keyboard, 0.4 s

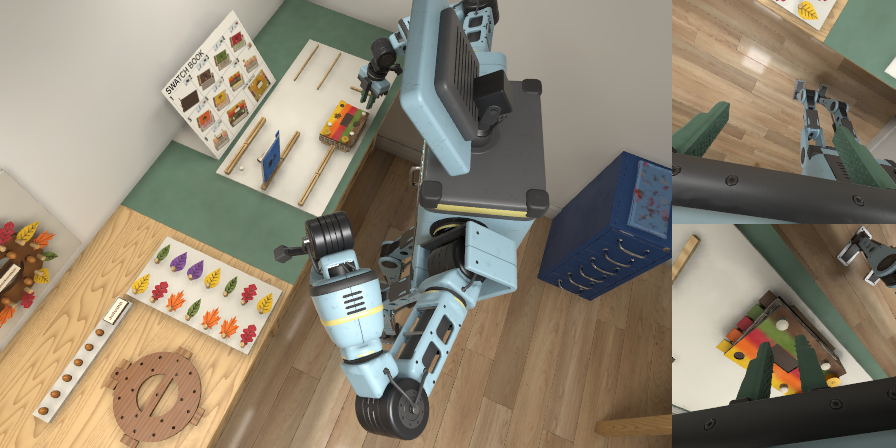R 181 1207 1100, -14 99 -9, 58 1 -81, 24. L 31 891 327, 1 100 0, 16 0 99, 110. Base. Camera 2120, 5 89 45, 100 -6 0

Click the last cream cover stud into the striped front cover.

R> a1 B -1 3 3.5
